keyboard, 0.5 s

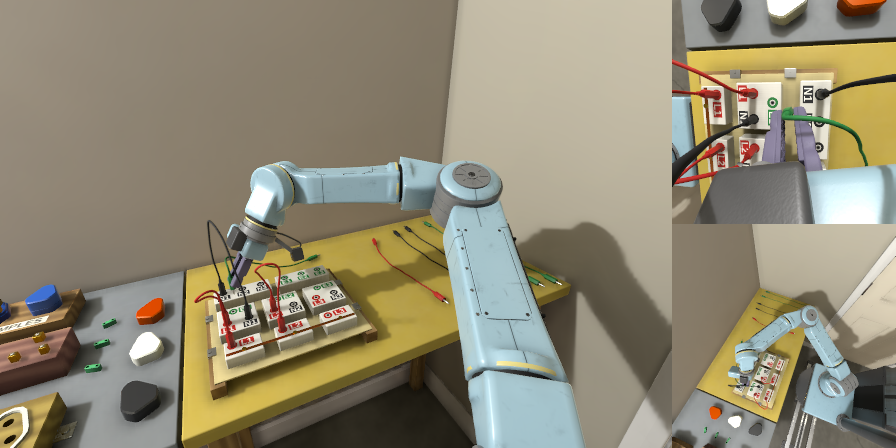R -201 327 489, -46 83 -31, -56 0 83, 10. Camera 426, -2 41 91, 100 4 0

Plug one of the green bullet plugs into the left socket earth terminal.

> d4 s23 q6 j1 x10
